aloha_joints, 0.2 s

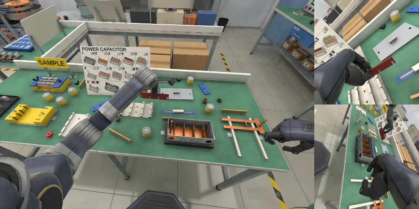R joints 94 61 -61 101 99 -105 -59, 333 -378 207, 0 0 -100, 41 91 0, 13, tips 17 27 106, 17 66 108, 6 44 74, -10 40 66, -22 40 59. L joints 15 52 -53 77 18 -80 39, 620 80 123, 1 0 -100, -100 -1 -1, 0, tips 15 -40 124, 23 -53 125, 6 -53 125, -10 -41 58, -21 -41 53. Torso joints 590. Base. Head 6 50. Camera 110 7 647, 64 7 -77, 11 -99 0
[0.267, 0.910, -0.927, 1.351, 0.312, -1.390, 0.677, 0.00, 0.015, -0.040, 0.124, 0.023, -0.053, 0.125, 0.006, -0.053, 0.125, -0.010, -0.041, 0.058, -0.021, -0.041, 0.053, 1.647, 1.060, -1.064, 1.763, 1.732, -1.838, -1.038, 0.13, 0.017, 0.027, 0.106, 0.017, 0.066, 0.108, 0.006, 0.044, 0.074, -0.010, 0.040, 0.066, -0.022, 0.040, 0.059, 0.590, 0.000, 0.000, 0.000, 0.110, 0.874]

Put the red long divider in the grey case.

[0.126, 0.954, -0.925, 1.340, 0.275, -1.461, 0.792, 0.00, 0.017, -0.059, 0.116, 0.021, -0.043, 0.121, 0.005, -0.043, 0.120, -0.010, -0.042, 0.056, -0.021, -0.041, 0.051, 1.648, 1.060, -1.063, 1.763, 1.734, -1.838, -1.037, 0.13, 0.018, 0.027, 0.106, 0.018, 0.066, 0.107, 0.006, 0.044, 0.074, -0.010, 0.040, 0.065, -0.021, 0.040, 0.059, 0.590, 0.000, 0.000, 0.000, 0.110, 0.874]
